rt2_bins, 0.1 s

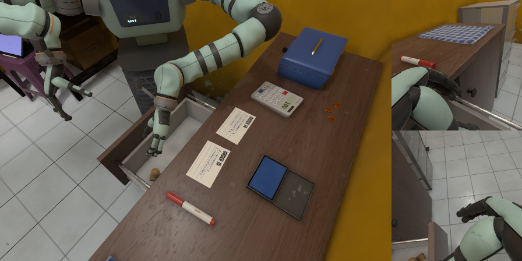R 494 -201 919, 45 57 -68, 27 -82 -51, 81, tips 13 -10 103, 18 89 104, 3 90 105. L 593 -31 827, 12 -60 -79, -98 -18 -1, 50, tips 13 -8 105, 18 -70 106, 3 -70 105. Camera 899 78 1313, -55 6 -83, 16 99 -4

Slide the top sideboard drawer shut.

0 126 125 116 132 140 122 0 128 128 128 128 128 128 128 128 128 122 137 140 128 128 128 96 128 128 128 128 128 128 128 128 128
